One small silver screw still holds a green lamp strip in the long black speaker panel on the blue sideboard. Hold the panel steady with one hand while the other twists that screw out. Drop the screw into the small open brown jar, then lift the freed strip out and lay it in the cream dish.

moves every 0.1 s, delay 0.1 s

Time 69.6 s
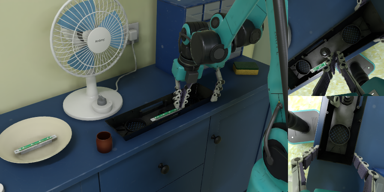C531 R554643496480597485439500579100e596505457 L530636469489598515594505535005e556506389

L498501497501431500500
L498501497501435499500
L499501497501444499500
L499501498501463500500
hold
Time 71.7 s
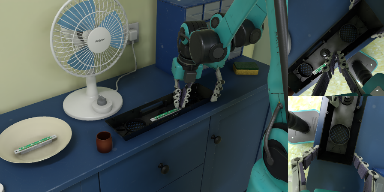C531 R554643496480597485439500579100e596505456 L531636469493598517599505512008e556506388

hold
hold
hold
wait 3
L500501499500498500500
L500501499500488500500
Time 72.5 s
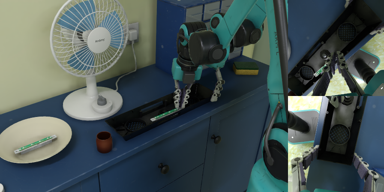C531 R554643496480597485439500579100e596505457 L531636469493598517600505508005e556506388

L499501499500475500500
L498501498501456499500
L498501498501442499500
L498501497501433499500
L498501497500431500500
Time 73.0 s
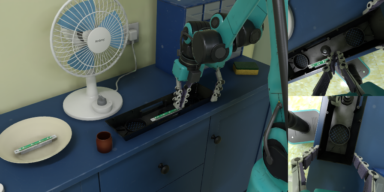C531 R554643496480597485439500579100e596505457 L530636469487598513585505552005e557507390

L498501497500435500500
L499501497500444500510
L500499497501464500503
L500498498501484500500
L501496499501505500500
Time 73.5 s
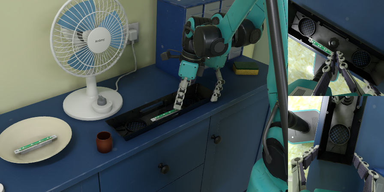C531 R554643496481597485439500579100e596505456 L529636468482598497513506599005e557509394

L501496500501521500500
L502496501500541500500
L502497501500556500500
L502498501500566500500
L503498501501568500500
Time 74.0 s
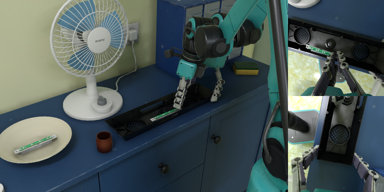C531 R554643496480597485439500579100e596505456 L530635468483598504551505586008e558508391

L503499500501564501500
L503499500501555501500
L502501499500536501500
L501503499500517500492
hold
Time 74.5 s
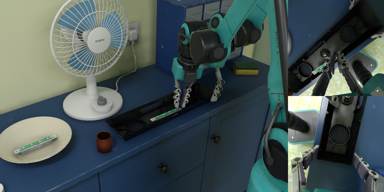C531 R554643496480597485439500579100e596505456 L531636469492598517599505513008e556506388

L500501498500501500500
hold
hold
hold
L500501499500498500500
L500501499500488499500
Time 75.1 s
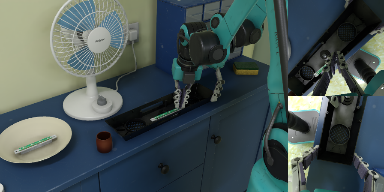C531 R554643496480597485439500579100e596505456 L531636469493598518600506508005e556506388

L499501499500474499500
L498501498500456499500
L498501498500442500500
L498501497500433500500
L498501497500431499500
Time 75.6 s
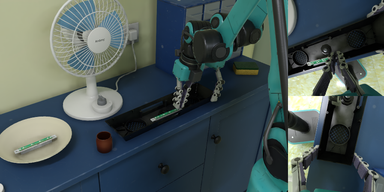C531 R554643496481597485439500579100e596505457 L530636469485598511580505560005e557507390

L498501497501435499500
L499500497501444500510
L499499497501463500503
L500498498500484500500
L501496499500505500500
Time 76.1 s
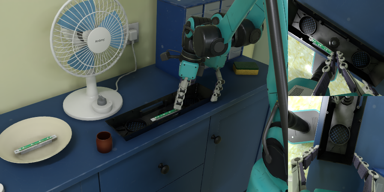C531 R554643496481597485439500579100e596505456 L529636468482598497510505599010e557509394

L501496500500522500500
L501496501501541500500
L502498501501556500500
L502498501501565501500
L503498501500568501500
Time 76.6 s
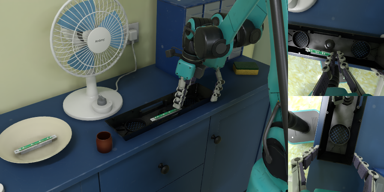C531 R554643496480597485439500579100e596505456 L530635469483598507560505580008e558508391

L503498500500564501500
L503499500500556500500
L502501499500536500500
L502503499501517500492
hold
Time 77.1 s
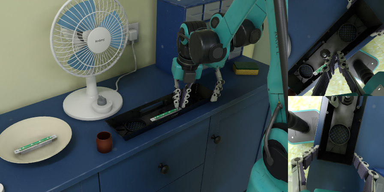C531 R554643496480597485439500579100e596505456 L531636469493598517599505510008e556506388

L501501498500501500500
hold
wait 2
L500500499500498500500
L500500499500488500500
L499500499500474500500
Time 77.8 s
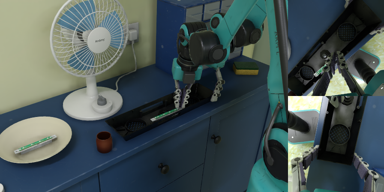C531 R554643496481597485439500579100e596505456 L531636469493598517599505508005e556506388

L498500498500456499500
L497500498500442499500
L497500497500433499500
L498500497500431500500
L498500497501436500500
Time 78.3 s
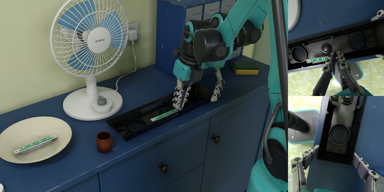C531 R554643496481597485439500579100e596505457 L530636469485598509572505569005e557507391

L499500497501444500500
L500500497501463500500
hold
hold
L501500499500498500500
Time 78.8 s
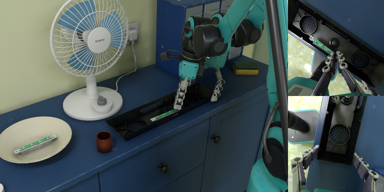C531 R554643496481597485439500579100e596505456 L529636468482598497509505599005e557509394

hold
L500500499500499500510
L500499499500499500503
L501498499500501500500
L501497500500510500500
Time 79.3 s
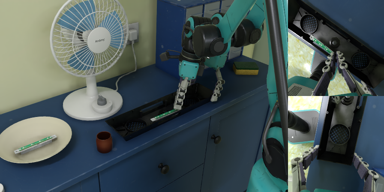C531 R554643496481597485439500579100e596505456 L529636468482598496508505600007e557509394

L501496500501523500500
L501496501501541500500
L502497501500556500500
L503498501500565501500
L503498501500568501500
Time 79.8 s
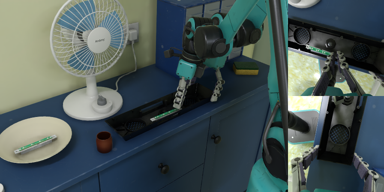C531 R554643496481597485439500579100e596505456 L530635468483598505551505586008e558508391

L503498500501564501500
L503499500501556500500
L502501499500536500500
L501502499500517500492
L501502498500505500500
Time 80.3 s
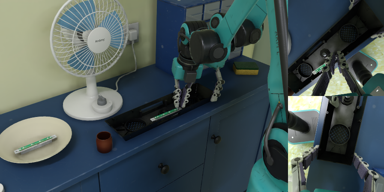C531 R554643496481597485439500579100e596505456 L531636469493598517599505513008e556506388

hold
hold
hold
L500500499
hold
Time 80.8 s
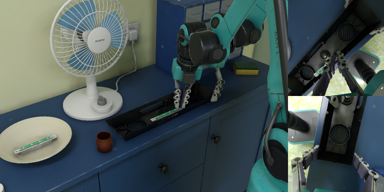C531 R554643496481597485439500579100e596505456 L531636469493598517600505508006e556506388

hold
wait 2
L500500499500498500500
L500500499500488500500
L499500499500474500500
L498500498500456499500
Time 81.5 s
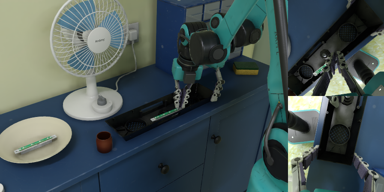C531 R554643496481597485439500579100e596505457 L531636469492598517599506516005e556506388

L497500498500442499500
L497500497500433499500
L498500497500431500500
L498500497501436500500
L499499497501444500510
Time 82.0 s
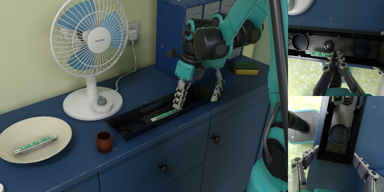C531 R554643496481597485439500579100e596505456 L530636468482598503547506588005e557508392

L500499497501463500503
L500498498500483500500
L500497499500505500500
L501496500501522500500
L502496501501541500500
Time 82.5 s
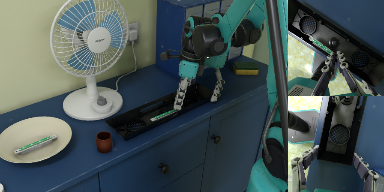C531 R554643496480597485439500579100e596505456 L529636468482598498515505599008e557509394

L502497501501556500500
L502498501500566501500
L503498501500568501500
L503498500500564501500
L503499500501556500500
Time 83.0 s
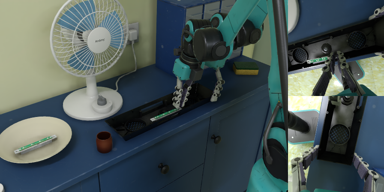C531 R554643496480597485439500579100e596505456 L530635469487598513588505548008e557506389

L502501499501536500500
L501502499500517500492
hold
L501500498
L501500498500500500500
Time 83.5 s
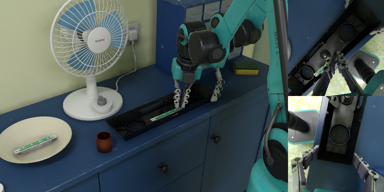C531 R554643496480597485439500579100e596505456 L531636469494598517600505508005e556506388

hold
hold
L500500499500498500500
L500500499500488500500
L499500499500475500500
L498500498500457500500
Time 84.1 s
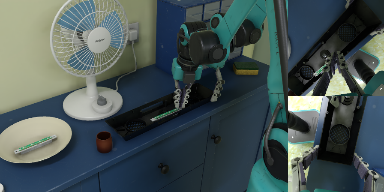C531 R554643496480597485439500579100e596505457 L531636469493598517599505512005e556506388

L498500498500442499500
L498500497500433499500
L498500497500431500500
L498500497500436500500
L499500497501444500510
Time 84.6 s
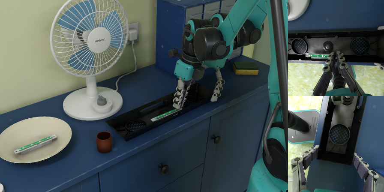C531 R554643496481597485439500579100e596505457 L530636468483598505556505583005e557508392

L499499497501463500503
L500498498501483500500
L501497499500505500500
L501496500500522500500
L502496501500542500500
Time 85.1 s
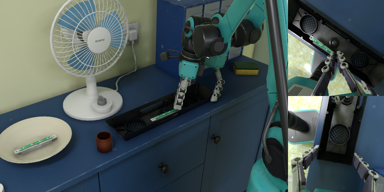C531 R554643496481597485439500579100e596505456 L529636468482598497512505599008e557509394

L502497501501557500500
L502498501501565500500
L503498500501567501500
L503499500500564501500
L503499500500556501500
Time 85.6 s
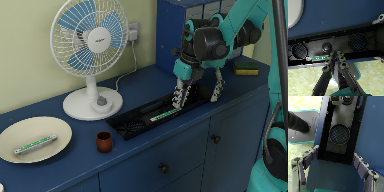C531 R554643496480597485439500579100e596505456 L530635469486598512582505557008e557506389

L502500499500537500500
L501502499500517500492
L501501499500505500500
hold
hold
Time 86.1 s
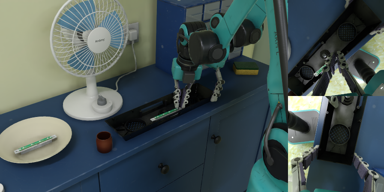C531 R554643496480597485439500579100e596505456 L531636469493598517600505508006e556506388

hold
hold
L500500499500498500500
L500500499500488500500
L499500498501475500500
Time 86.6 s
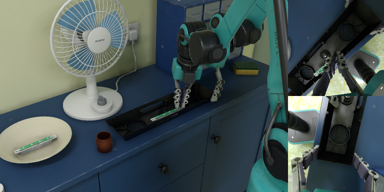C531 R554643496481597485439500579100e596505456 L531636469493598517599505510005e556506388

L498500498501456499500
L497500498500442499500
L497500498500433499500
L498499497500432500500
L498499497501436500500
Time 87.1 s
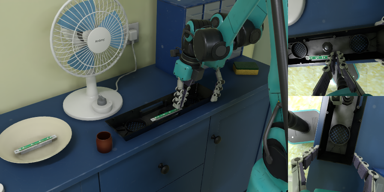C531 R554643496481597485439500579100e596505457 L530636469484598507564505576005e557507391

L499499496501445500500
L499499497500463500500
L500499498
hold
hold
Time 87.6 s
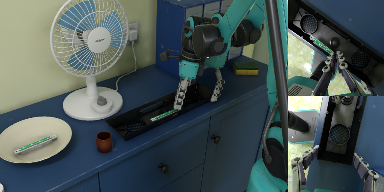C531 R554643496481597485439500579100e596505456 L529636468482598496508505600005e557509394

hold
L501499499501500500510
L501498499501501500503
L501497500500510500500
L501496500500523500500
L501497501500542500500
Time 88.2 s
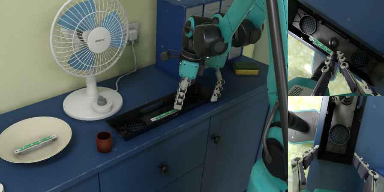C531 R554643496481597485439500579100e596505456 L529636468482598498515505599008e557509394

L502497501500557500500
L502498501501566500500
L503498501501567500500
L503498500501563501500
L503498500500556501500
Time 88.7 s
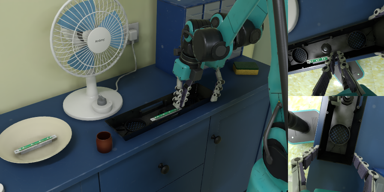C531 R554643496481597485439500579100e596505456 L530635469488598513587504548008e557506389

L502500499500537501500
L501502499500518500492
hold
hold
hold
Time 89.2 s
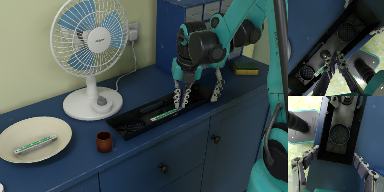C531 R554643496480597485439500579100e596505457 L531636469494598517600505508005e556506388

hold
hold
L500500498500497500500
L500500498500488500500
L499500498500475500500
L498500498500456500500
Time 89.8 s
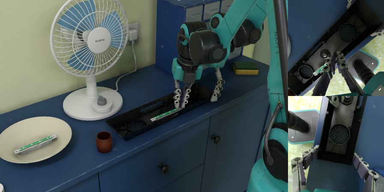C531 R554643496481597485439500579100e596505457 L531636469492598517599505516005e556506388

L497500498500442500500
L497500497500433499500
L498500497501431499500
L498499497501436500500
L499499497500445500510
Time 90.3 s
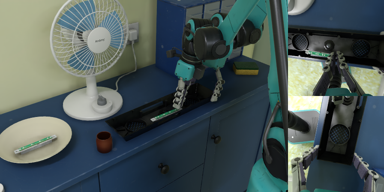C531 R554643496481597485439500579100e596505457 L530636468483598504547505588005e557508392

L500499497500463500503
L500498498500484500500
L500497499501505500500
L501496500501522500500
L502497501501541500500
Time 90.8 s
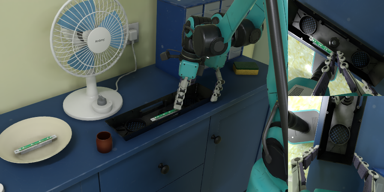C531 R554643496481597485439500579100e596505456 L529636468482598498516505599008e557509394

L502497501500557501500
L502498501500566501500
L503498501500568501500
L503499500500563500500
L503499500500555500500
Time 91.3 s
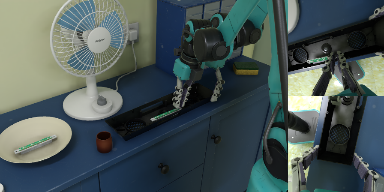C531 R554643496481597485439500579100e596505456 L530635469487598513588505548008e557506389

L502500499500536500500
L502501499501518500492
hold
hold
hold
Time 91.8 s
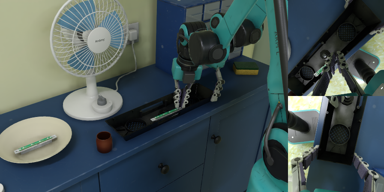C531 R554643496481597485439500579100e596505457 L531636469494598518600505508006e556506388

hold
hold
L500499499500498500500
L499499499500488500500
L499499499500475500500
L498499498500457500500
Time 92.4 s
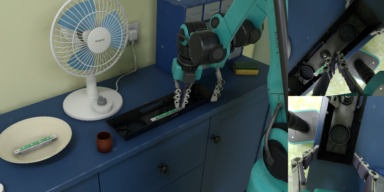C531 R554643496481597485439500579100e596505457 L531636469493598517599505513005e556506388

L498499498500443500500
L498499497500434499500
L497499497500432499500
L498499497501436500500
L499499497501445500510
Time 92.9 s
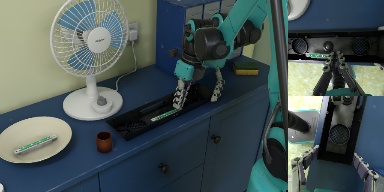C531 R554643496481597485439500579100e596505457 L530636468483598505555505583005e557508392

L500499497501465500503
L500498498501485500500
L500497499500506500500
L501496500500523500500
L502497501500542500500
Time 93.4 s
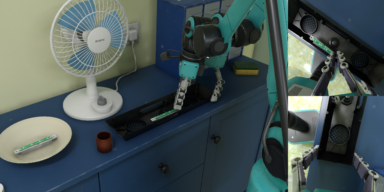C531 R554643496481597485439500579100e596505456 L529636468482598497511505599008e557509394

L502497501500557500500
L502498501500565500500
L503498501501567500500
L503499500501564500500
L503499500501556500500
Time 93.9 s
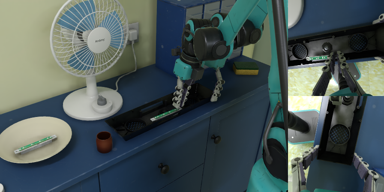C531 R554643496480597485439500579100e596505456 L530635469486598511582505557008e557506389

L502500499500537501500
L502501499500517501492
hold
hold
hold
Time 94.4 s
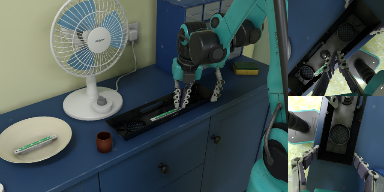C531 R554643496480597485439500579100e596505457 L531636469493598517599506508007e556506388

hold
hold
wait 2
L500499499500498499500
L499499499500489499500
L499499498500475500500
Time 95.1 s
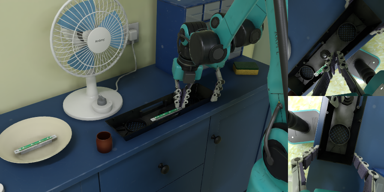C531 R554643496481597485439500579100e596505457 L531636469493598517599506509005e556506388

L498499498500457500500
L498499498500443500500
L497499498501434500500
L497499497501432500500
L498499497501437500500
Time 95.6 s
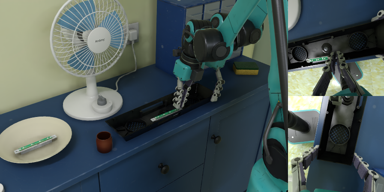C531 R554643496481597485439500579100e596505457 L530636469484598509572505569005e557507391

L499499497501446500500
L500499497500465500500
L500499498500483500500
hold
hold
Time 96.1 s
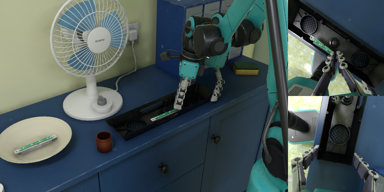C531 R554643496481597485439500579100e596505456 L529636468482598496509505599005e557509394

hold
L501499499501500500510
L501498499501500500503
L501498500500505500500
L500497500500516500500
L501497501500533500500
